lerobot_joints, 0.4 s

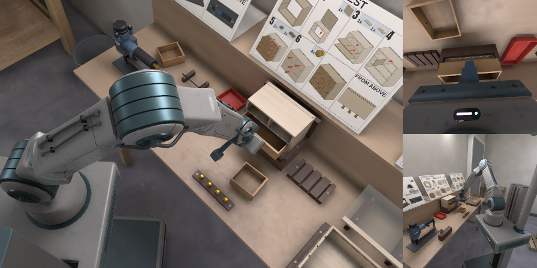R joints 96 40 30 116 -43 6 10, 277 -502 133, 34 -32 -88, 69 72 0, 0. Torso joints 603. Base. Camera -240 -341 1030, 51 -2 -86, 4 -100 4
{"j1.pos": 95.8, "j2.pos": 39.6, "j3.pos": 29.8, "j4.pos": 115.7, "j5.pos": -43.1, "j6.pos": 5.8, "j7.pos": 10.0, "grip.pos": 0, "t1.pos": 602.8, "forward.pos": 0.0, "left.pos": 0.0, "turn_left.pos": 0.0}

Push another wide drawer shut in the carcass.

{"j1.pos": 92.9, "j2.pos": 40.0, "j3.pos": 24.7, "j4.pos": 116.7, "j5.pos": -43.8, "j6.pos": -2.0, "j7.pos": 10.5, "grip.pos": 0, "t1.pos": 602.8, "forward.pos": 0.0, "left.pos": 0.0, "turn_left.pos": 0.0}
